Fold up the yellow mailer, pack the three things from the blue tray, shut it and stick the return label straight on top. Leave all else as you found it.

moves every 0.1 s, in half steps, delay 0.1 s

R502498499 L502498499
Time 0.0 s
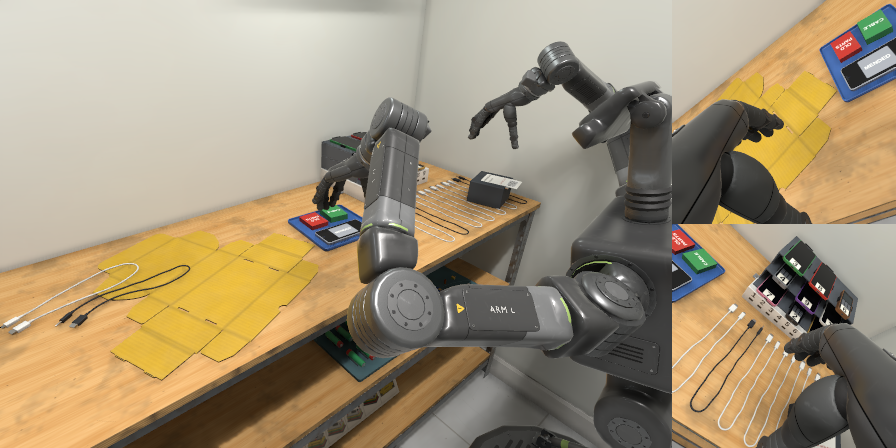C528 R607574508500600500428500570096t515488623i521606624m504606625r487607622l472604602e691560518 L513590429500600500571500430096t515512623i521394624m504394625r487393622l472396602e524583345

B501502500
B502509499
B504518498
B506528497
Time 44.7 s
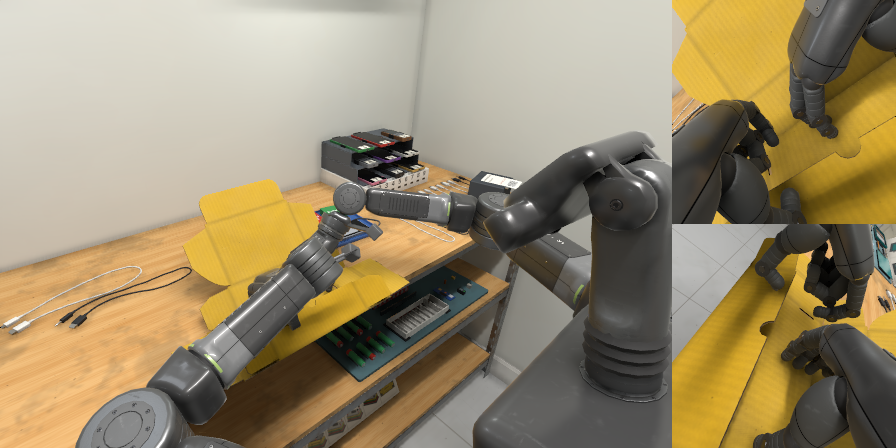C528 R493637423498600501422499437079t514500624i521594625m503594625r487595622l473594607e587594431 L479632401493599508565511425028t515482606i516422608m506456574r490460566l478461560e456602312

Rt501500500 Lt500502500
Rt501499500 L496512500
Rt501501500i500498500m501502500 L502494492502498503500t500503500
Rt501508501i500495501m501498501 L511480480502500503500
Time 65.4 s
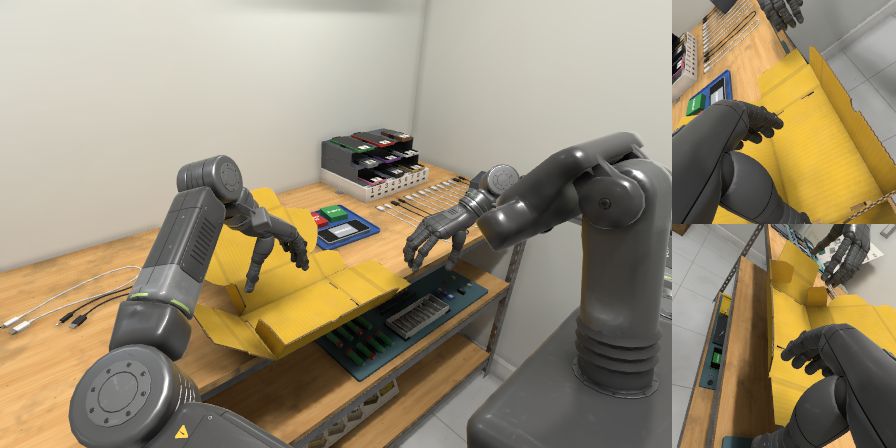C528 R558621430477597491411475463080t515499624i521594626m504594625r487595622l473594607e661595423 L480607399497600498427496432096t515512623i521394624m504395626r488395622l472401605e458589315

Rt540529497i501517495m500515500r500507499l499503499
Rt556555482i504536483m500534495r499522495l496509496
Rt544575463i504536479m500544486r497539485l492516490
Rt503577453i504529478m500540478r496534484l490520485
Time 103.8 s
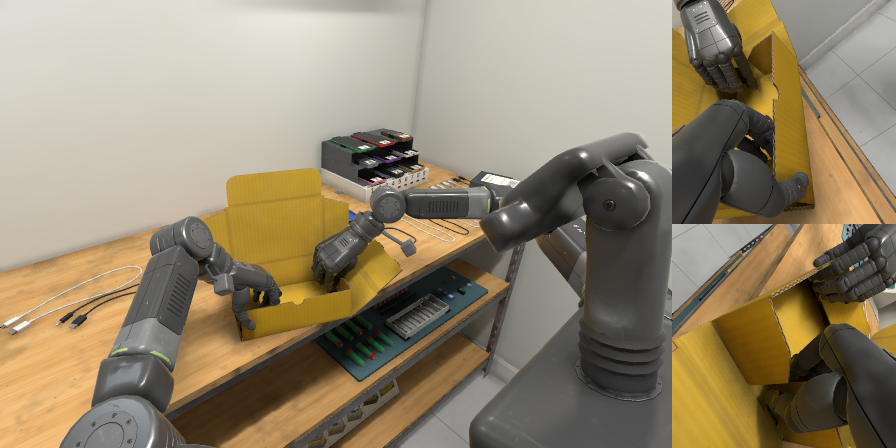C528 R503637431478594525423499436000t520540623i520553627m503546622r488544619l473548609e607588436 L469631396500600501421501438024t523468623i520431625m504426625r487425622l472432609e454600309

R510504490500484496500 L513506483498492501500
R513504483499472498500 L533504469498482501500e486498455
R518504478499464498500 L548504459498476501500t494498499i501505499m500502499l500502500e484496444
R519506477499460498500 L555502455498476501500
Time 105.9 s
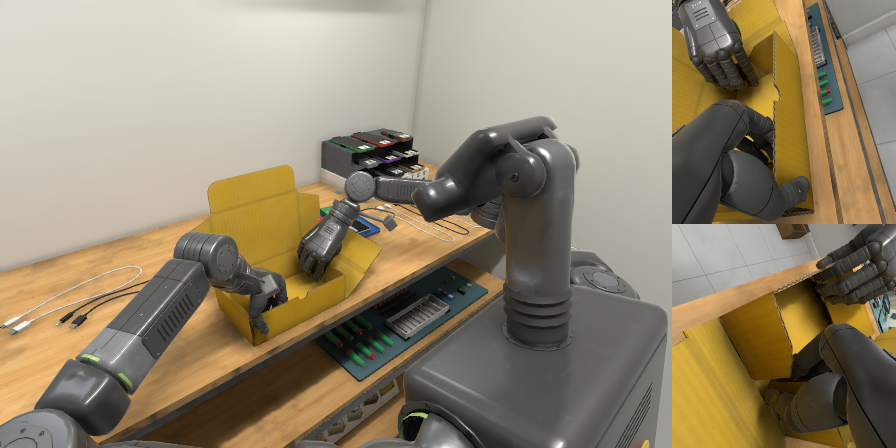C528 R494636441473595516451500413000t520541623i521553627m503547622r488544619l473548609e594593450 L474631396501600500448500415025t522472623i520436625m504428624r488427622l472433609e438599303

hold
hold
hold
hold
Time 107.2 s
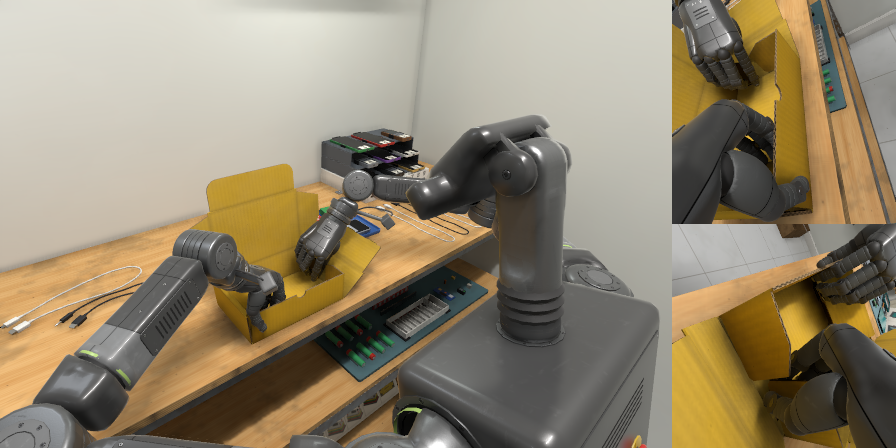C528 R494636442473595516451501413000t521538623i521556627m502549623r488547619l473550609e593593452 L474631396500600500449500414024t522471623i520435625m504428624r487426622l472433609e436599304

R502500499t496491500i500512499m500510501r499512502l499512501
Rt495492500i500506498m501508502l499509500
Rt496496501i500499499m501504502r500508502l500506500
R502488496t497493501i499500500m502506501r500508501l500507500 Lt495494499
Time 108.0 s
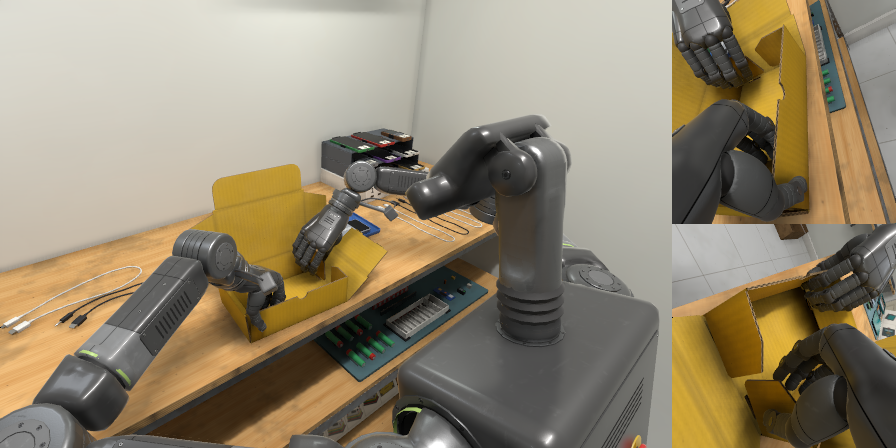C528 R495629441473595516451501413029t514523624i521567625m504567625r487567622l473569609e594590452 L474631396500600500448500414024t519470623i520436624m504427625r487425622l472433609e436599304

R509432488t501491500m500511500r500511500l500510500e500464496 L502500499t497489497i501505499m500503499
R512440484498506501500t501500500i500501500m500501500r500502500l500501500 Lt497491497i500504499
R518458471493518504500t500498500i500503500m500503500r500504500l500502500 Lt496497499i500501500m499500500
R522476462491530508500t500496500i500506500m500505500r500506500l500505500
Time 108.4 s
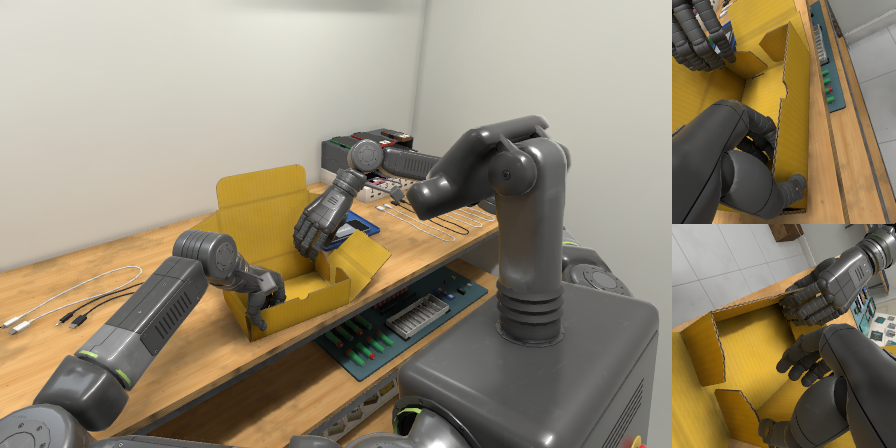C528 R497617438473595516449500414047t515515624i521577625m504577625r487577622l473579609e595584451 L474631396500600500448500414021t520468623i520436625m504429624r487425622l472433609e436599304

R520488454489536509500l500506500
R510490450487538510500
R502492448486538508500
R493492448487538510500e515476494
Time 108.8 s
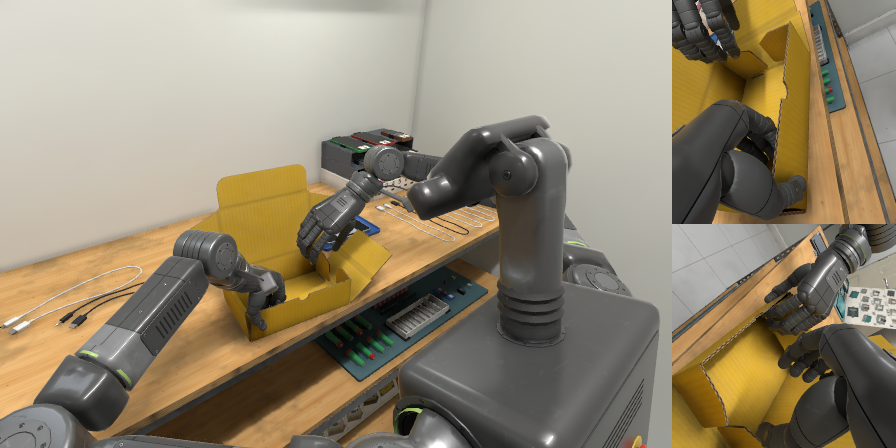C528 R500614429471594516430490429057t515510624i521583625m504583625r487584622l472586609e604582451 L474631396500600500448500414022t519469623i520436625m503429625r487426622l472433609e436599305

R490496450487538510500e509470492
R487496450487538510500e502466492
R484498449484538509500e493468492
R481498451486536508500e483470494
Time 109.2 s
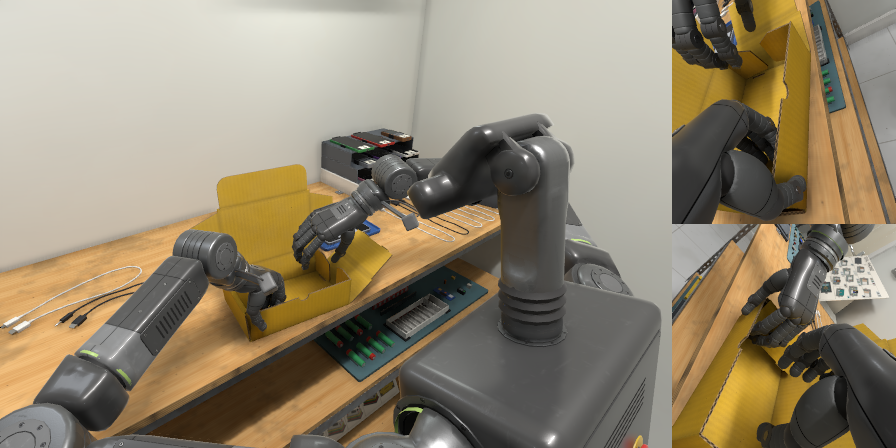C528 R498614420469594515416481449058t515510624i521583625m504583625r487584622l473586609e606577449 L474631396500600500448500414022t519469623i520436625m503429625r487426622l472433609e436599304

R477498453487538510500e474468492
R476498451487538510500
R475502452485538511500
R473500453485538511500
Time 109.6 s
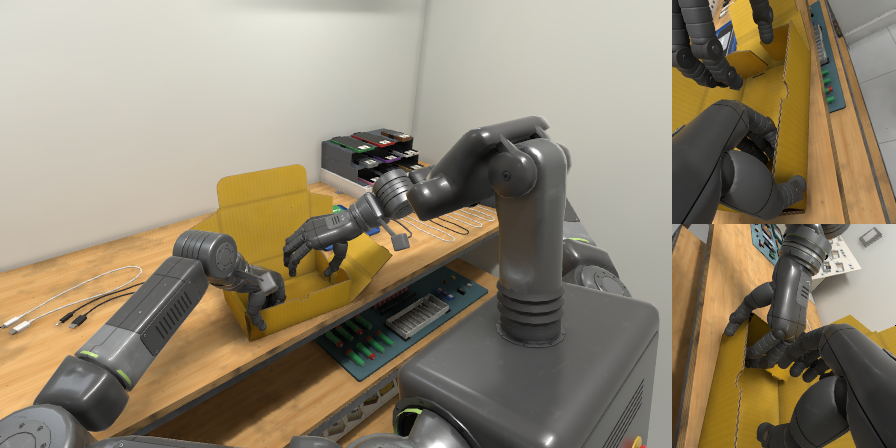C528 R493614411468593515408472473058t515510624i521583625m504583625r487584622l473586609e602571448 L474631396500600500448500414022t519469623i520436625m503429625r487426622l472433609e436599305

R471502454487538510500
R470502455487538510500
R467506454487538510500
R462510450484536509500i502510501e409498479
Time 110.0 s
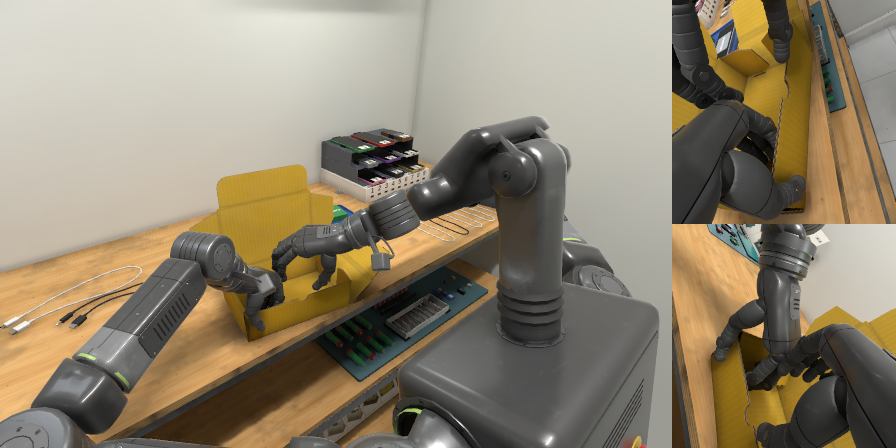C528 R488614404465592516406465500052t515510624i518573624m504583625r487584622l473586609e591571447 L473631396501600501449501414022t519469623i520435625m503429625r487426622l472433609e436600304

R457514446486534508500i503516501e401498472
R454516444486532508500i504522502
R450522441486530508500i506528502 Lt498497500i500502500m501501500r500501500
R503498501500498500500t500503500i508529502m500497500r500497500l500497500 L503498501500500500500t498496499i500502500
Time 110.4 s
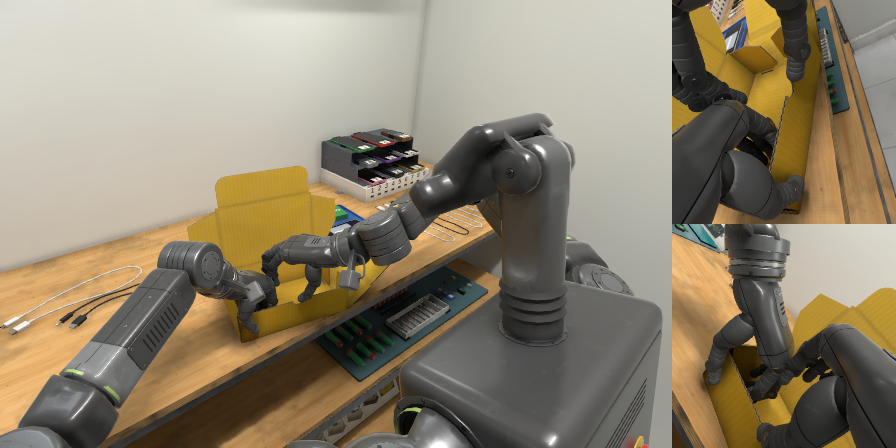C528 R482615399463591518413459529049t515510624i515565623m504583625r487584622l473586609e576571443 L470632394504600504450506414020t518468623i520438624m503429625r487427622l473432609e436601300

R510494506503488498500i510531502 L508496502t498494499i501500500m500502500r500502500
Rt500503500i512528500 Lt498491498i501501500m500502500
Ri508512499 Li501504499m500502500r500502500
Ri507511499 Lt499490497i500506498m500502499r500502500
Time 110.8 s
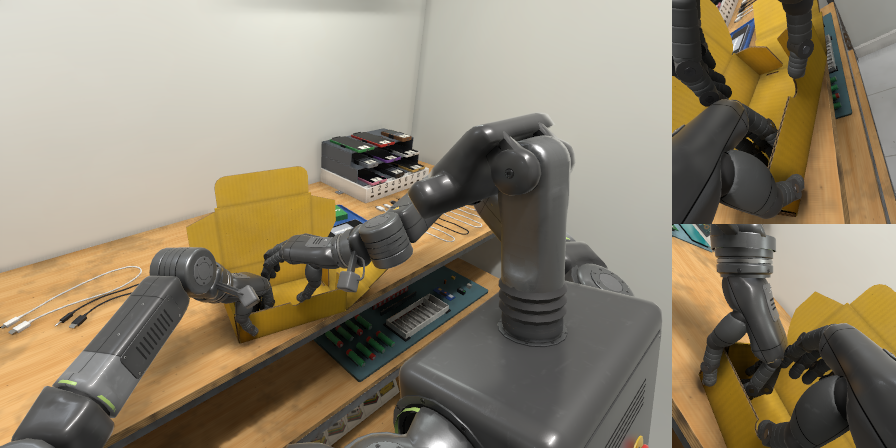C528 R483615400462591519414458529054t515513624i521584626m504580625r487581622l473583609e575572443 L470633394507600506451509413017t518467623i520439625m504431625r488429622l473432609e436602298

Ri506510499 Lt499489497i500507498m500502500
Ri506509499 Lt498488497i500507498m500502500r500502499
R502500496t500497500i506513499m500503500r500503500l500503500 L507496500499502505500t498487496i500508498r500502499l500503499
R512498500e513492502 L499500498501500502500t498486495i500509497m500502499
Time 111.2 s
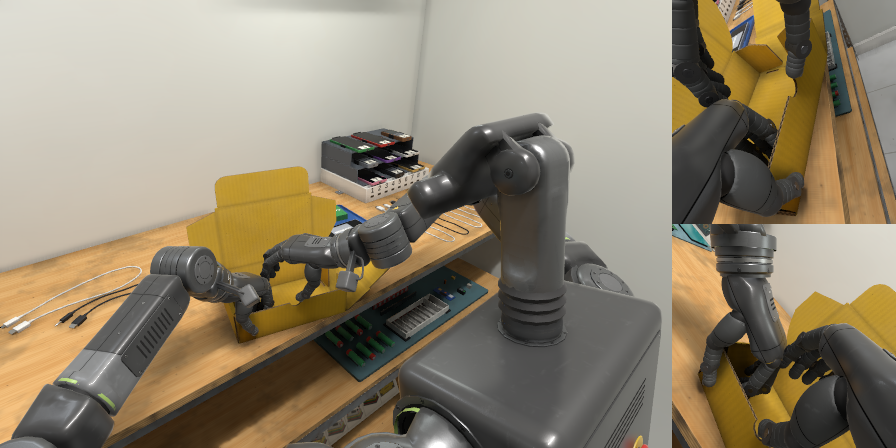C528 R483615400462591519414458529053t515513624i522583625m504580625r487581622l473583609e575572443 L470633394506600505451508413014t518466624i520439625m504433624r488431621l473432609e436602298

R522494506i505513499 L490502494503498498500t498485495i500511497m500502500
R528490512i503508499 L483506491504498495500t498484494i500511496l499502500
R527492519499494494500t500504500i496496500m500496500r500495500l500496500 L481506490506496494500m500503499r500501500l499502500
R518500527497484483500i494485501 L487506494502498496500t498484494i500513496m500503499
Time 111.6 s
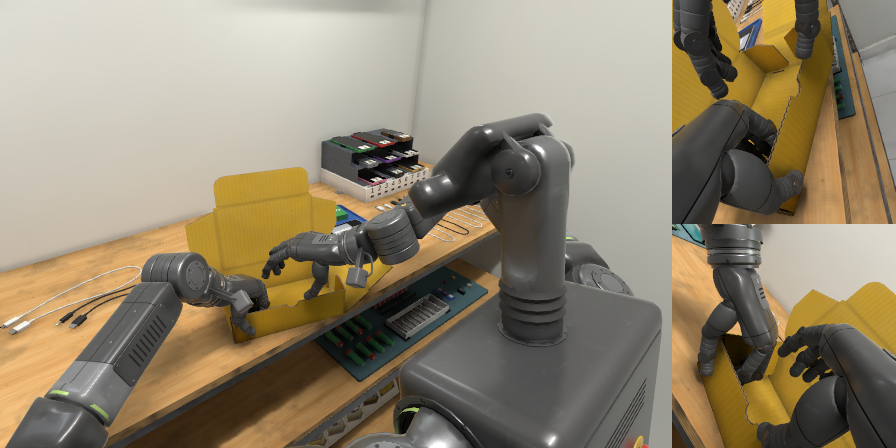C528 R486614401462591518413459528063t515511624i527596625m504583625r487584622l473586609e578571444 L468633393509599508452512413011t519464623i520440625m504435624r488432621l473432609e436603295

R508506534495474475500t500504500i495485501l500496500
R503510537496468472500t500509499i498495500m500498499 Lt498483494i500514495m500502500r500501500l500503500
R503510537496468472500t500499500i500499500m500499500l499500500 Lt498482493i499515494r500502500
R502508536496468472500t500501500i500498500 Lt497481492i499515494m500502499
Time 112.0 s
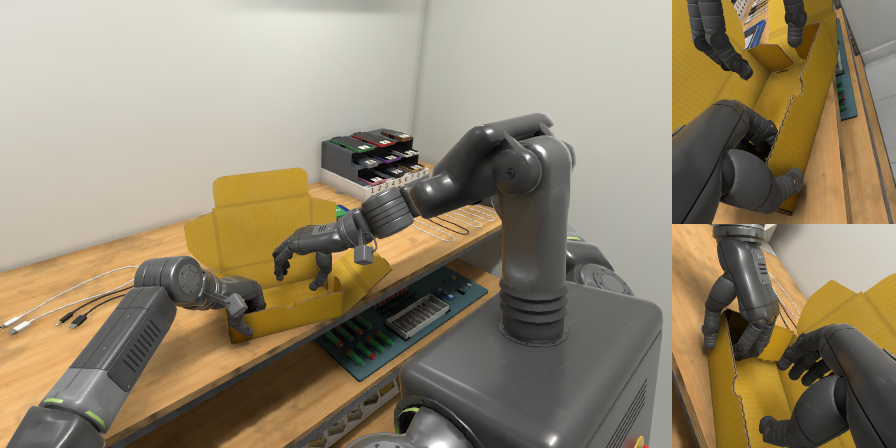C528 R488615406473596511405472515049t515516624i521581626m504579625r487579622l473581609e587571446 L467633393511599510453514413008t520462623i521441625m504438623r488433621l473432609e436604293

R502508536496468472500t500497501i500496500 Lt497480492i500516494r500502500l499504500
R502510536494466473500t500499500 Lt497480491m500502499r500502500
R503510533493466472500l501500500 Lt497479491i500517493r500502500
R503510533495466471500 Lt496478490i499519492m500502500r500502500l500505499
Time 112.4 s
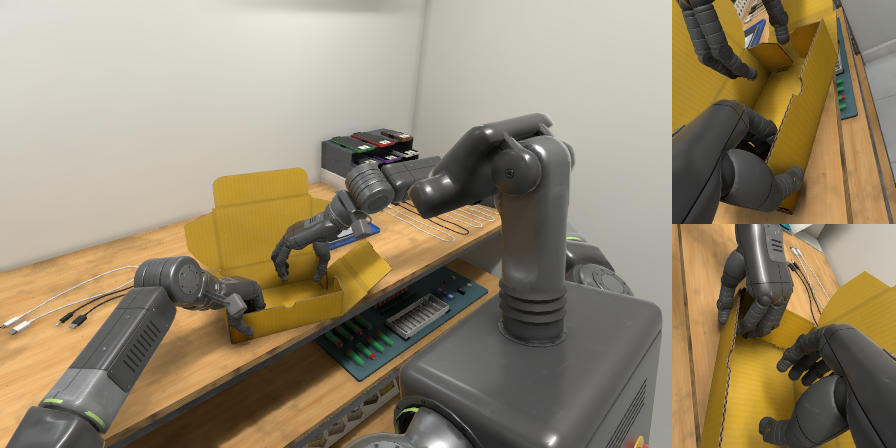C528 R489618414491600503401492493048t515516624i521579625m504578625r487579622l472581609e589572447 L466633393511599510453514413005t521461623i521441625m504440622r488436621l474432609e436604293

R502508527498472476500
R503504517498482485500 Lt496476489i499520492m500502500r500503500
Lt496475488i499521491
Lt496474487m500502499r500503499
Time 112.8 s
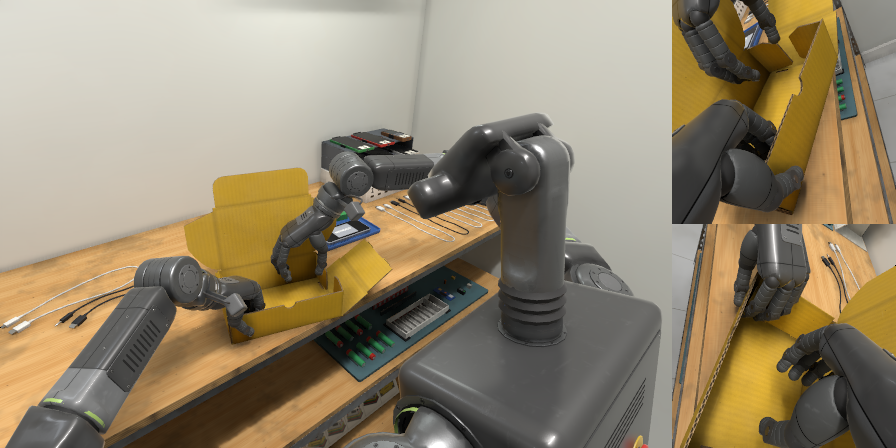C528 R490619418505600501403505477048t515515624i521579625m504578625r487579622l473581609e585575447 L466633393511599510453514413002t520460623i519442625m504443622r488438621l474434609e436604293

R502498499 Lt497473486i501522490m500502499r500504499
hold
Lt496472485i500524489m500502500
R504498500 Lt496471485l500503500
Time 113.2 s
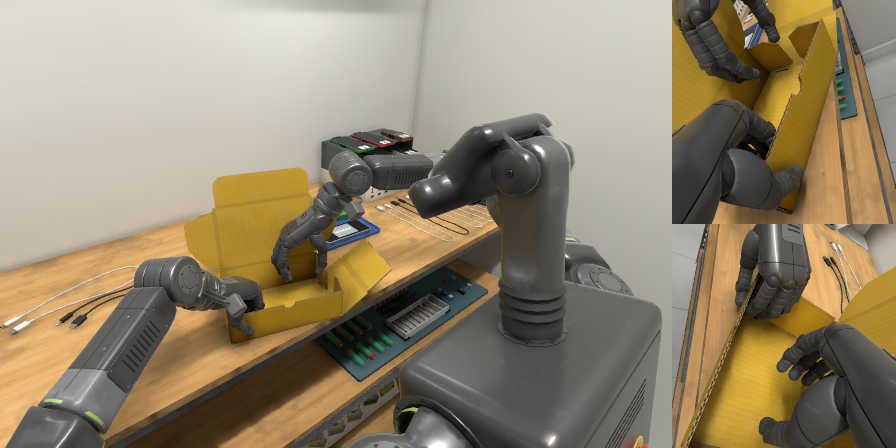C528 R490619418505600501403505477048t515515624i521579625m504578625r487579622l473581609e585575447 L466633393511599510453514413001t521459622i519442625m504444621r487440620l474435609e436604293

R506498499 Lt496470484i500525488r501502500
Lt495469483i499526487m500501499
Lt495470483r500502499l499503499
Lt494473485i500525488m500499500r500502499
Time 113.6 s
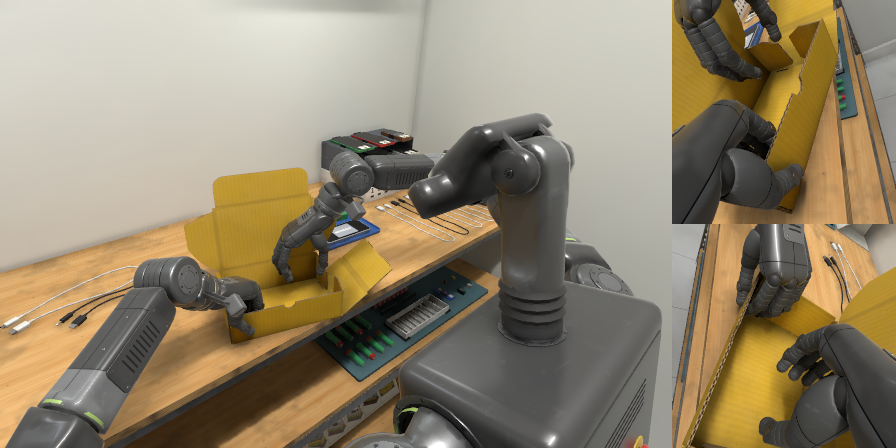C528 R490619418505600501403505477048t515515624i521579625m504578625r487579622l473581609e586575447 L466633393511599510454514412000t521458622i520442625m504446621r488441621l474435609e436604293

Lt494474487i500524489
Lt493475487r500501500
R500522496499502503500e497500499 Ll500502500
R495554491499506503500e494510501 Lt493476487i500523489
R494580490501510502500e491526505 Lt493476488
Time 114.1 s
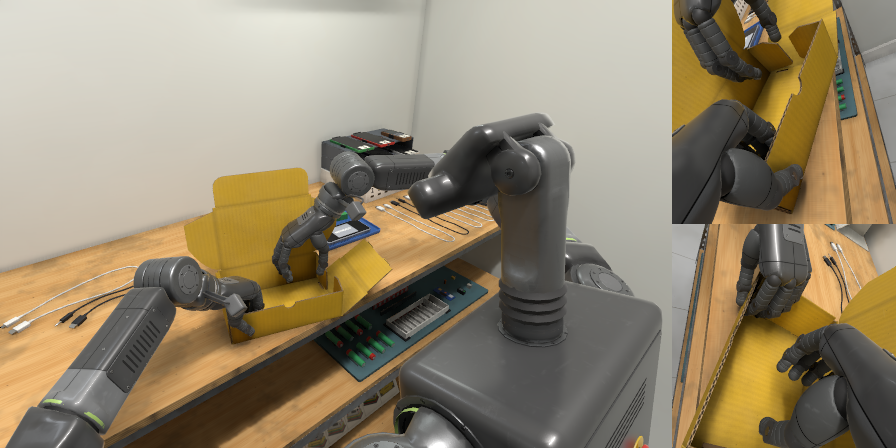C528 R490620418505600501403505477048t515515624i521579625m504578625r487579622l473581609e586575447 L466633393511599510454514413000t521458623i519442625m504445621r488442620l474436609e436604293

R495588491501512502500e490532506 Lt492476488i500520491m500499501
R500576496
R502560496499504503500
R502536499 Lt491477488i498521490r500501500l499502500
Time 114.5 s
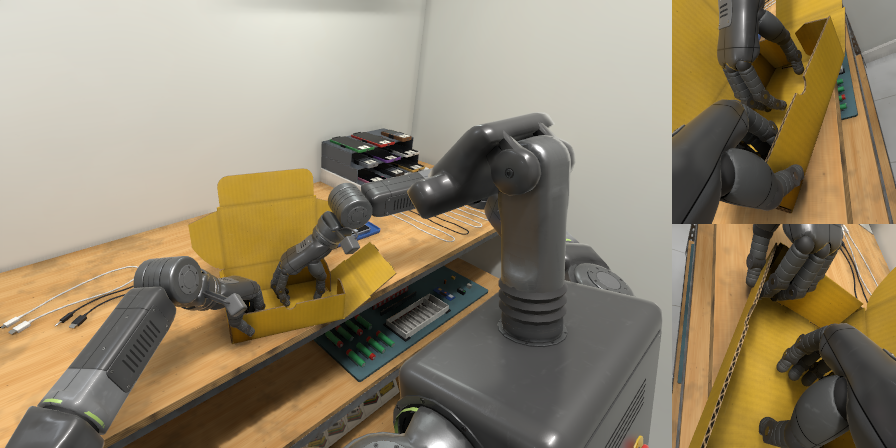C528 R489636417504600501401504484048t515515624i521579625m504578625r487579622l473581609e584580448 L466633393511599510454514412001t521459623i521442625m504444622r488443620l475436609e436604293

Li499521491
Ri500503501m500502501 Lt490476488i497519492
Rm500503501 Lt487474487i494518492r500502500l499501500
Ri500504501 Ll500501500
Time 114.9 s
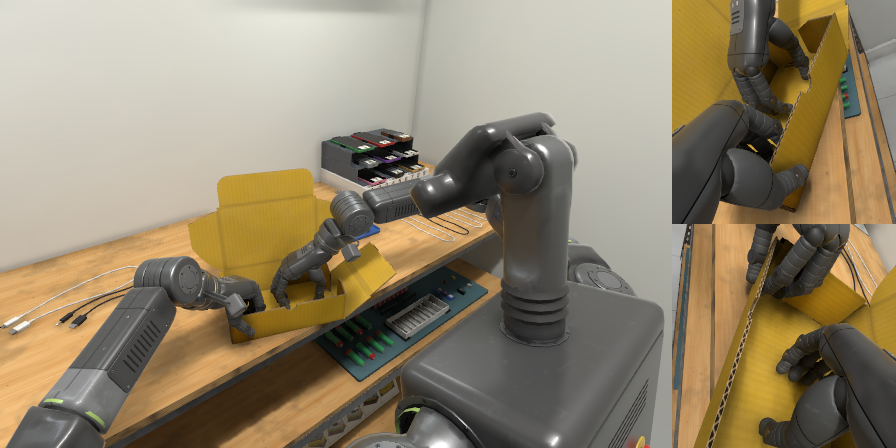C528 R488637416501600500401501484046t515515624i521576625m504576624r487579622l473581609e585581449 L466633393510599510455514412002t525461623i526443625m504444622r488443620l476436609e436604293

Ri500505501m500504501 Lt489475488i497520491l500502500
Lt491479490i498518492l500501500
Ri500506502m501505502 Lt497492497i500508497r500501500
Rt501500501 Lt503502500i503500500r500499500l500499500
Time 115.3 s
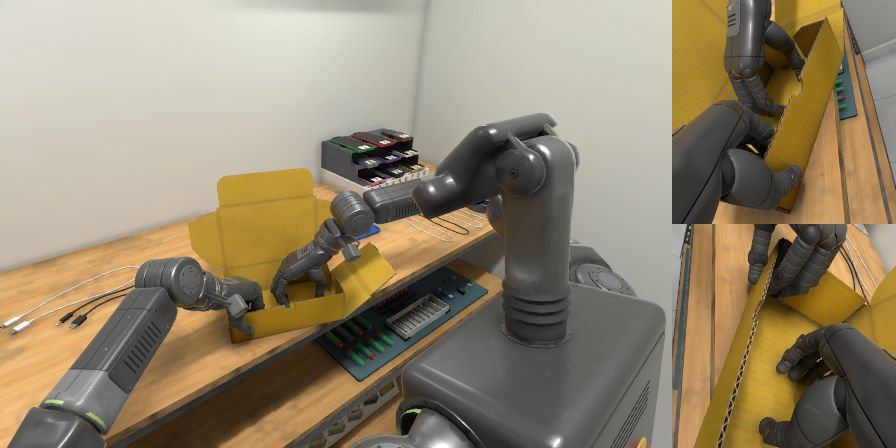C528 R488637416500600500401500484046t515515624i521576625m504577625r487579622l473581609e585581449 L467633393511599510454514412000t519459623i518442625m504444622r488444621l475436609e436604293

Lt502502500i501499500m500499500r500498500l500498500
Ri500507501m500505501 Lt500502500i501498500m500497500r500497500l500497500
Ri500508500 Lt499502500i501498500m500497500r500497500l500497500
Li501498500m500499500
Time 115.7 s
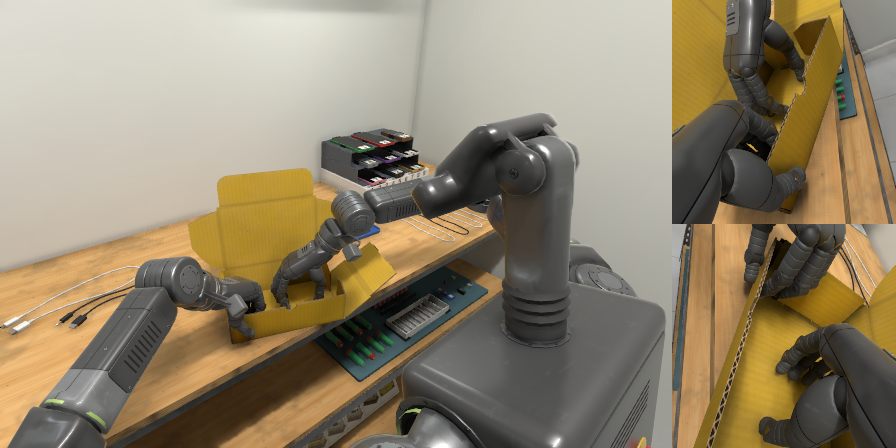C528 R488637416500600500401500484046t515516625i521576626m505578625r487579622l473581609e585582449 L467634393511599510453514413005t522462623i521440625m504443622r488442621l475434609e436604293

Ri500508500 L499498498499500503500t497507501i501495500m500497501r500494500l499497500
Ri499508501 L501498497499502505500t495507501m500497502l499499500
Ri499509501m499504501 L501496495497502506500t495509501i500493500m500493502r499491501l498496500
L501496495496502509500t496504501i500498500m500496502r499494501l497498500
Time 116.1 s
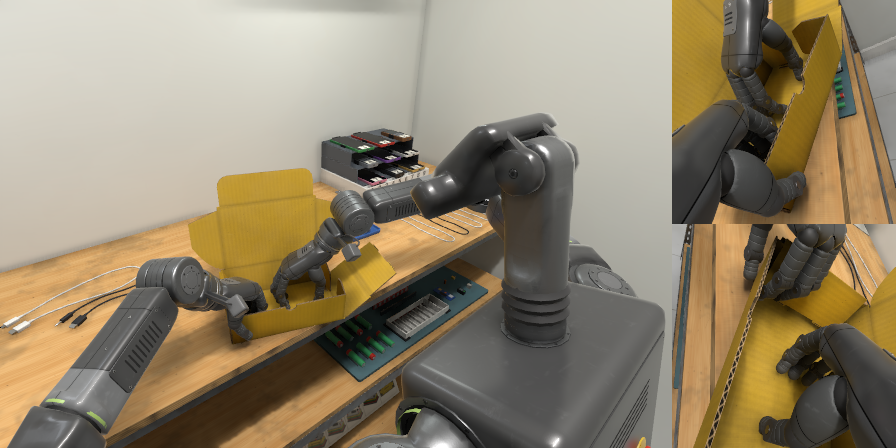C528 R488637416501600500401501484046t515516625i521577625m505579625r487579622l473581609e585581449 L467634392509599509453512413015t520468624i522436625m504440623r488436621l475431609e436604293

Rt501499500 L500496496495502507500t498506500i499496500m500493501r499491500l497494500
Ri500510501 L496498498496504505500t499502500i499500500m500497501r500496500l497497500
Rt501498500m500503502 L494498497497504502500t499506500i499495500m500493500r500495500l498493500
L492498498497504502500t499502500i500499500m500498500r500502500l498497500
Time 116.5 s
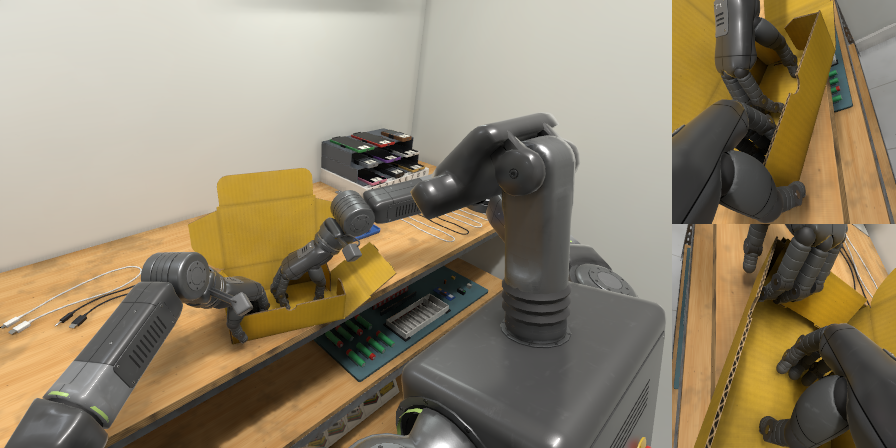C528 R488637416500600500401500484047t515516625i521577625m504579625r487579622l473581609e585581449 L467633391505600506451508413027t516474624i521431625m504433625r487427621l473425609e436603295

L492498498497504502500t499507500i500494500m500493500r500497500l498493500
Rt501498500i500511501 L492498498497504502500t500502500i500499500m500498500r500501500l499497500
L494498497497504502500t500507500i500494500m500493500r500495500l500494500
Rt501498500i500512500 L495498499497504502500t500502500i500499500m500499500r500499500l501501500
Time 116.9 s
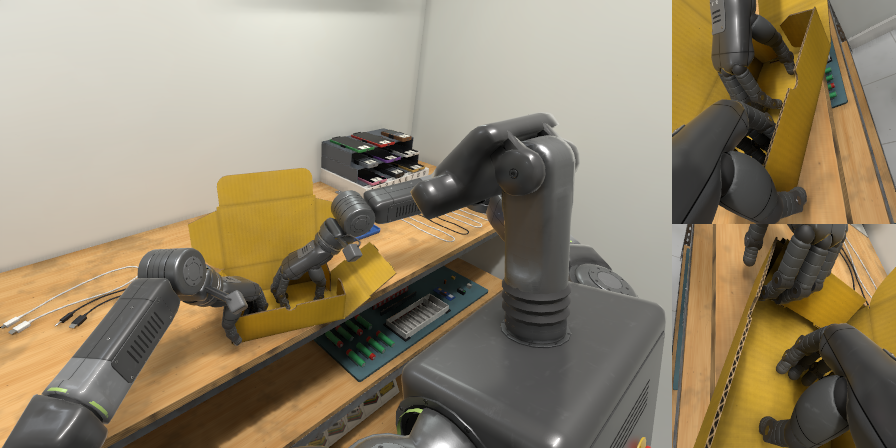C528 R488637416500600500401500484047t515516624i521576625m504579625r487579622l473581609e585582449 L465633391503600504448505415037t515479624i521427625m504427625r487424622l471419609e436602295

Rt501498500 L495500499497504502500t500507500i500494500m500494500r500494500l501497500
Ri500513500m499503501 L494500497497504502500l501500500
Lt500504500r500496499
Ri500507500
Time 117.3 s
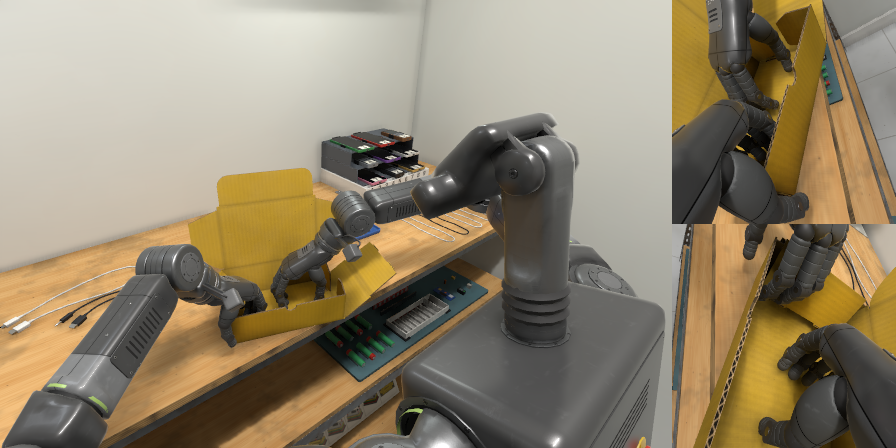C528 R488637416500600500401500484050t515515624i521581625m504578625r487579622l473581609e585582449 L464633390502600502445503416049t515485624i521421625m504421625r488418622l472415609e436602296

hold
Ri500506500 Ll500502500
Rt500502500i500502500m500501501 Lr500501500
Rt500508499i500497500m500498500 L497500502498504501500r500502501
Rt501513499i500494500m500497500 L489498509498516501500
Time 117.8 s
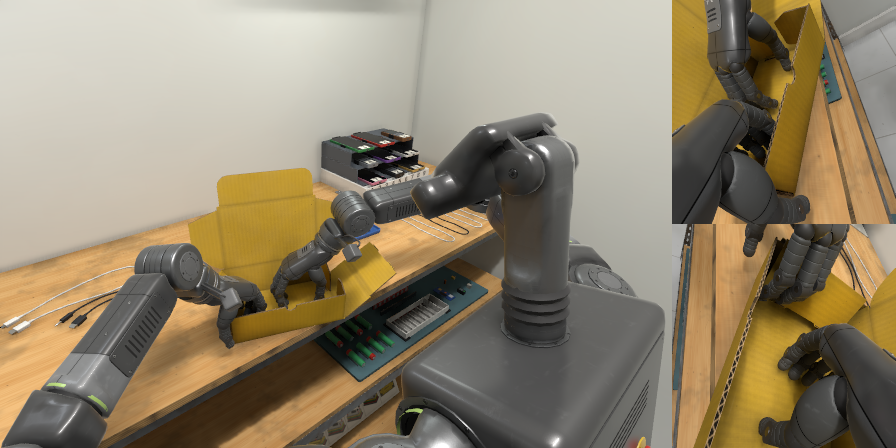C528 R488637416500600500401500484050t515515624i521581625m504578625r487579622l473581609e585582449 L464633390502600502445502417051t515487624i521420625m504420625r488417621l473415609e436602296

Rt501514499i500493500 L483496514497528502500l500502501
Rt501509499 L478496517497534502500r499502500
Rt500503500i500495500m500499500 L479498516497532502500t500498500i500501500r499500500
Rt500499500 L482498517498528501500t501492500i500504500m500502500r500501500l500499500
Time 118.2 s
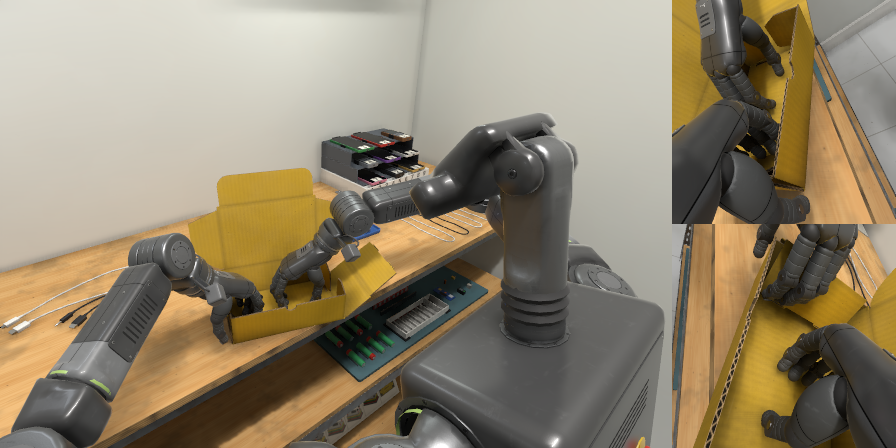C528 R488637416500600500401500484041t515522624i521580625m504577625r487579622l473581609e584581449 L462633392501600500435501424052t515487624i521420625m504420625r488418622l473417609e436602302

Rt500496500i500497500m500501500 L488498519500524500500
Rt500495500 L490498519500522500500t500493500i500504500m500503500l500498500e505494536
Rt500495501i500498501 L490500519500522500500t500495499i500504499m500504499
Rt500495501m500502501 L490500519501522502500t500496499i500504499m500505499
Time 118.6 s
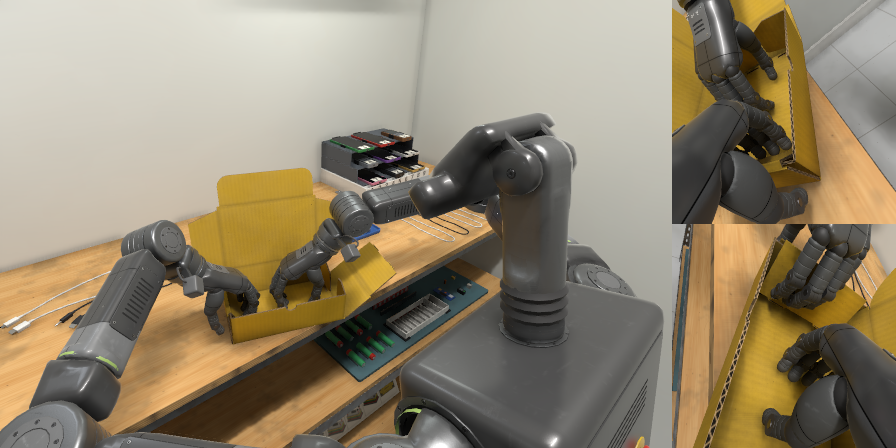C528 R487637416500600500401500484039t516523623i521579625m504576624r487579622l473581609e584582449 L458632395501600499421500439041t516479624i521424625m504421625r488418622l473416610e437602309

Rt500495501 L489500520500522500500t500496500i500503500r500501500l500499500
Ri500499500 L490498522500520500500t500498500i500502500
Rt499495501 L492498523500518500500t500498500i500503500m500503500l500499500
L494498522501516502500t500498499m500504500r500501500l500499500
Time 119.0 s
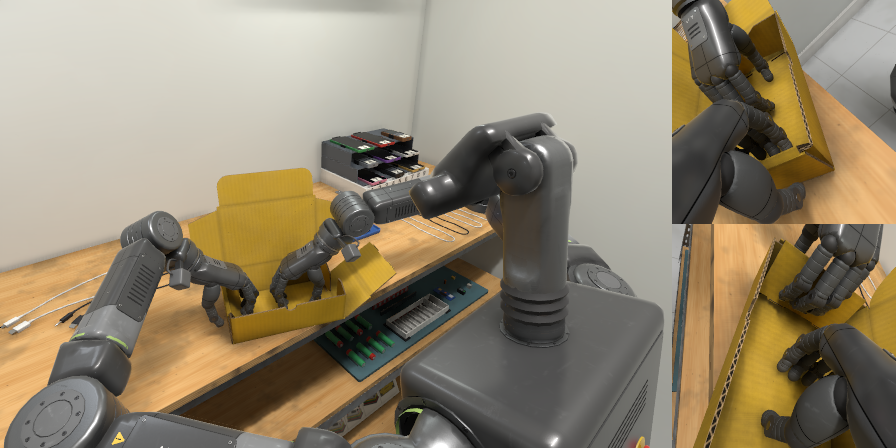C528 R488637416499600499401499484041t516522624i521579625m504577625r487579622l473581609e585582449 L456633399501600499413500451033t516475624i521427625m504425625r488419622l473414610e439602317

L494500522500518500500i500503500
L494500522500518500500t500498500i500503500m500503500l500499500
L495500519500514500500r500501500
L497496511i500503500l500499500
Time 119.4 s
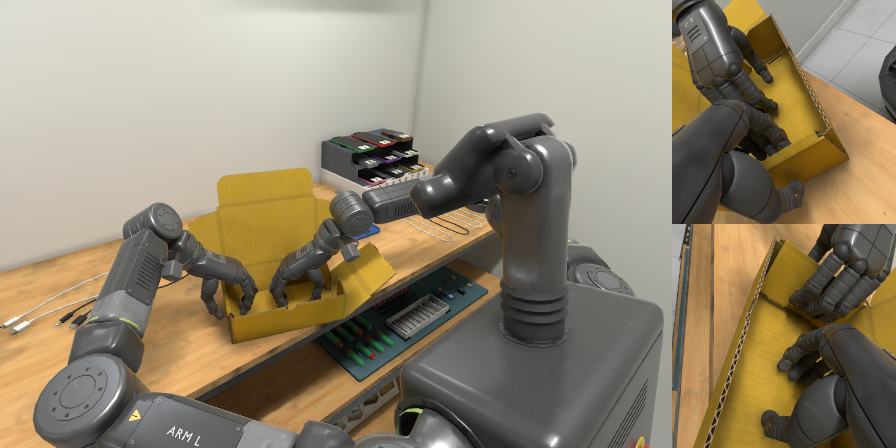C528 R488637416500600500401500484041t516522624i521579625m504577625r487579622l473581609e584581449 L455633403501600499408500462029t516473623i521429625m504428625r488420622l473413610e441601324

Lt500498500i500503500m500502500
L500494500r500501500l500499500
Lt500498500i500504499m500503500l500498499
L500496500500502500500t499498500i500504499
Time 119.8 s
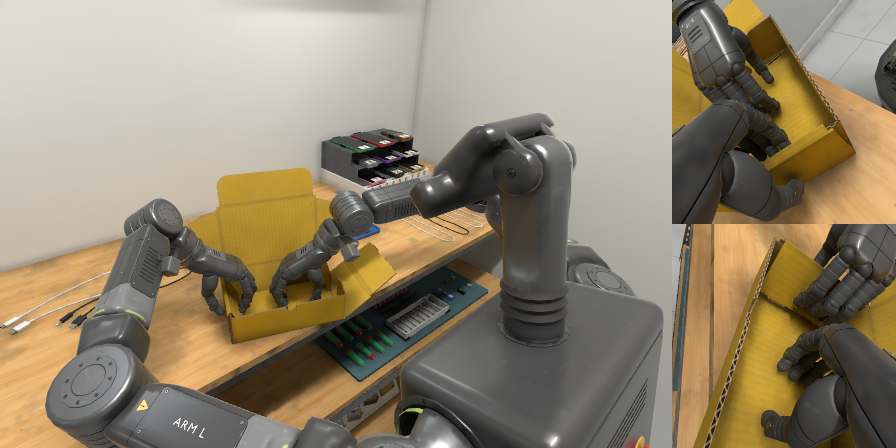C528 R488637416500600500401500484041t516522624i521579625m504577625r487579622l473581609e584581449 L454632405500600499407500464026t516471623i521430626m504430625r488420622l473412609e442601327

Li500504499r500501500
Lt500498499i500505499m500503499
L500498500t500497499r500501500
Lt500496499i500505499m500503499r500502500
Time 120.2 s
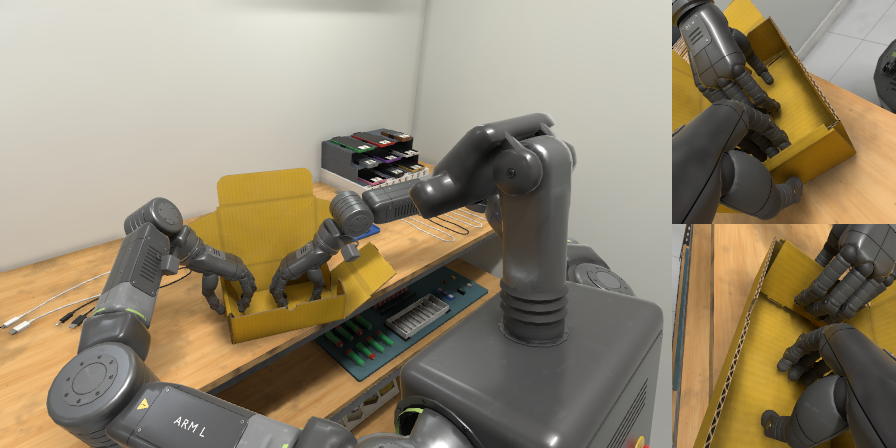C528 R488637416500600500401500484041t516522624i521579625m504577625r487579622l473581609e584581449 L454632405501600499406500465022t515469623i521432625m504431625r488421622l474413610e442600327

Lt500495499i500505499l499497499
Lt500494499i499505499m500503500
Lt501493498i499506499r500502499
Lt501492498i500506499m500503500r500502499
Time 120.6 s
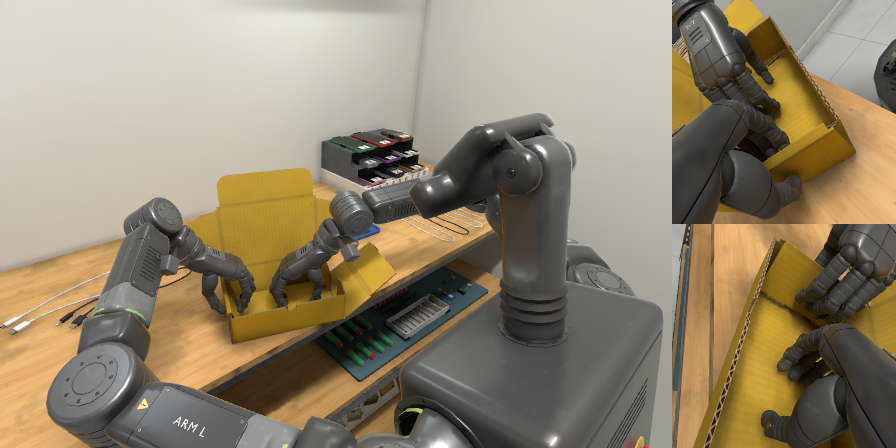C528 R488637416500600500401500484041t516522624i521579625m504577625r487579622l473581609e584581449 L454632405500600499406500465018t515467623i521434625m504434624r488423622l473413610e442600327

Lt501491497i500507498m500504499
Lt501490497i500507498r500501500
Lt501489496m500503499
Lt501488496i500506499r500501500
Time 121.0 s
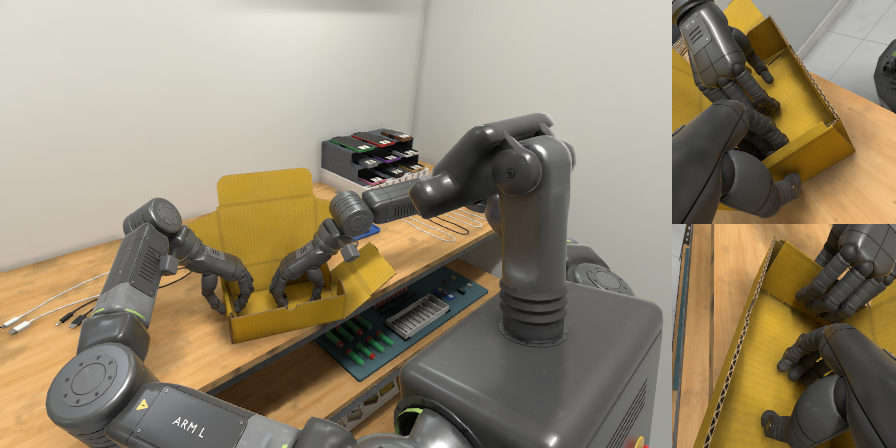C528 R488637416500600500401500484041t516521624i521579625m504577625r487579622l473581609e584581449 L454632405500600499406500465012t516465622i521438624m504437624r488425621l473413610e442600327

Lt501487496r500502500
Lt501486495i500506498m500502499
Lt501485494i499507497m500503499
Lt502484494i499508497m500504499r500502500
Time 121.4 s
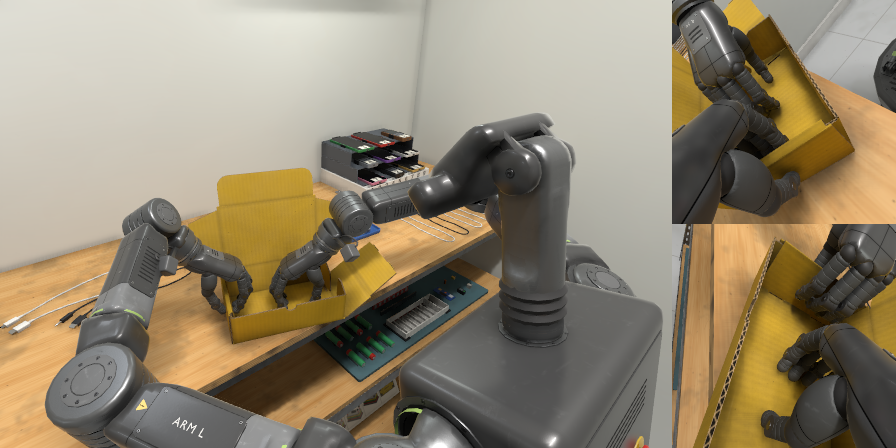C528 R487637416500600500401500484041t516521624i521579625m504576625r487579622l473581609e584581449 L454632405500600499406500465009t516463622i521440624m504438624r488427621l473413610e442600327

Lt502483494
Lt502483493i500508498r500502500
Lt502481492i500509497m500503499r500502500l499498499
L506496503500500500500t502480492m500504499r500502500
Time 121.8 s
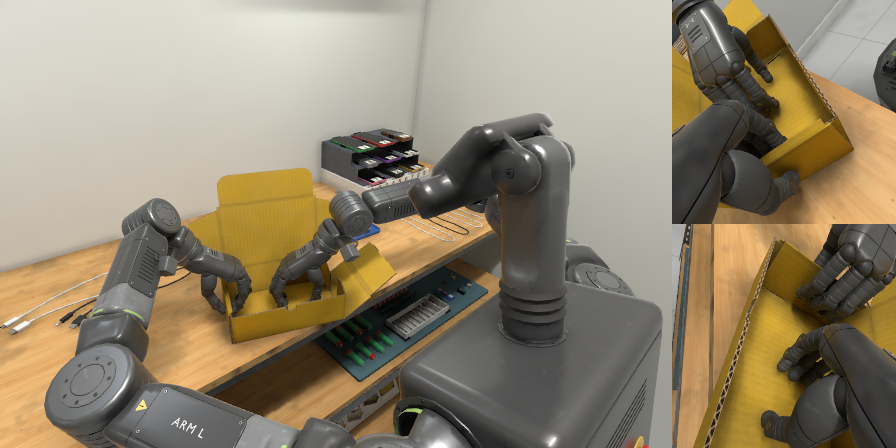C528 R487637416500600500401500484041t516521624i521579625m504576625r487579622l473581609e584581449 L453632404500600499406500465006t515462622i521441624m504440624r488429621l473413610e442600327

Lt502479491i500510497r500502500
Lt503478490m500504498r500503500
Lt503477489i499512496m500505498
R510522501 Lt503476489m500506498r500503500
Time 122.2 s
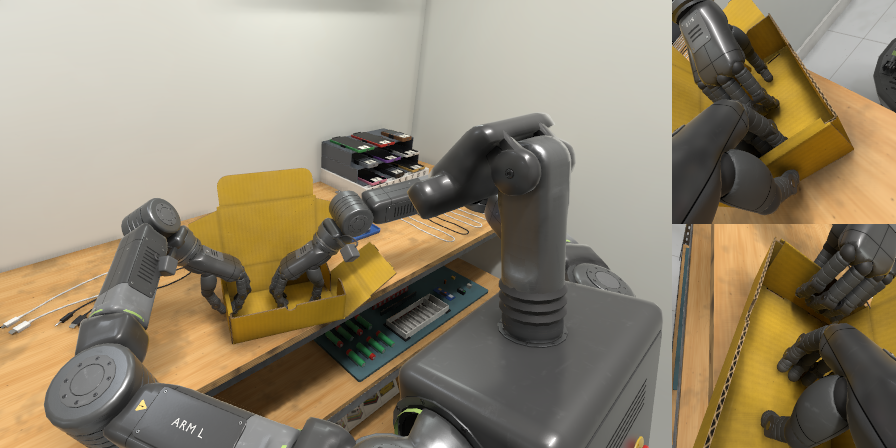C528 R487637416500600500401500484041t516521624i521579625m504576625r487579622l473581609e584581449 L453632404500600499406500465005t516461622i521442624m504441624r488431621l473414610e442600327

R507504500t500494501i500500501m500502501r500501500 Lt503475488i499513495r500503500l499497499
R503482498t500493501i500501501m500503501l500501500 Lt503474487
R504450495t500494500i500502500m500504500r500502500 Lt503473487i499515494m500507497r500503499
R508418491e504458491 Lt503473486i499516493m501509496r500503499
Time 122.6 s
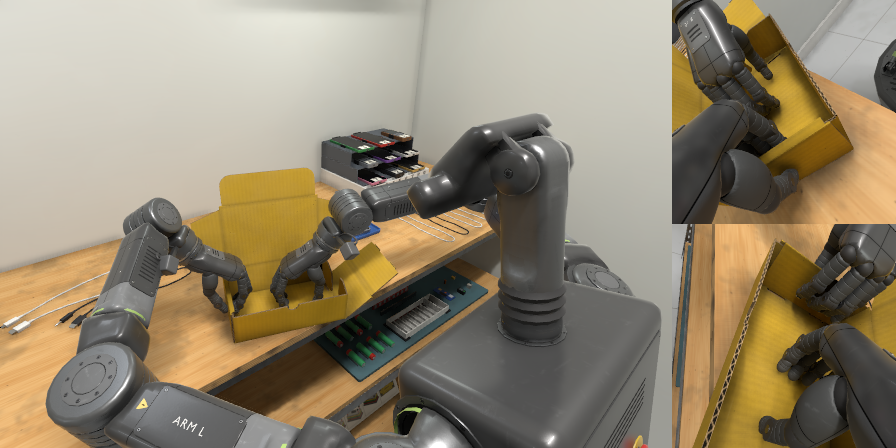C528 R488636416503600500401502484048t515516625i521579626m504578626r487579622l473582609e584581449 L454632405501600499406500465003t516460622i521442625m504441624r488435621l473415610e442600327

R516402488i500501500m500501500e512448489 Lt504472486i499517493
R519408485t500498500i500502500m500502500r500502500l499503500e516456491 Lt504471485i499518493m501510496
R520434479501508506500t500497500i500503500m500503500r500503500l499504500 L505500497498492501500t504470484i498519492r500502500
R522462474503516512500l500503500 L510502497498484501500t504470483i498520491m500511495e495500484
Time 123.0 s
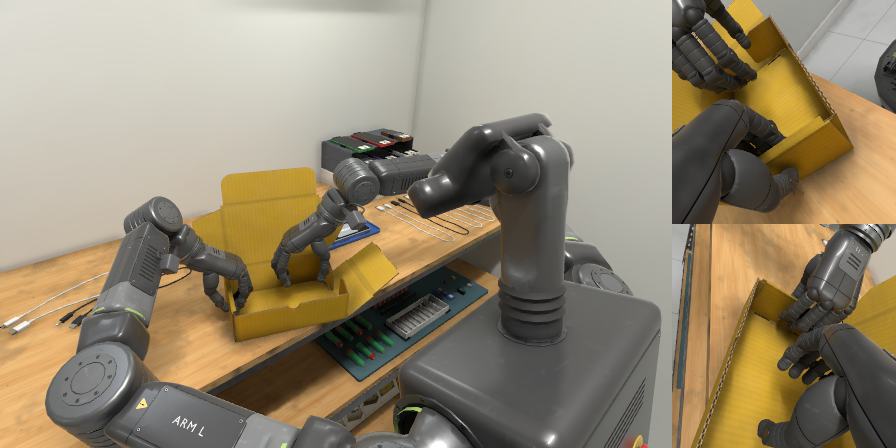C528 R491619414502600500401502484054t515513624i521581625m504581625r487582622l472584609e586572447 L454631405500600499406500465003t516459622i521441625m505441625r488438620l473415610e442600327

R520478467502520515500 L517498497500474500500t504469482i499521490m500512494e491498473
R518480464503522517500 L520498495501470502500t506468482i502522490m500513494r500502500
R511484463501522518500 L521502497500468500500t507467481r500502500
R502484464501522518500 L521500500500468500500t507466480i503523489r500502500l500497499
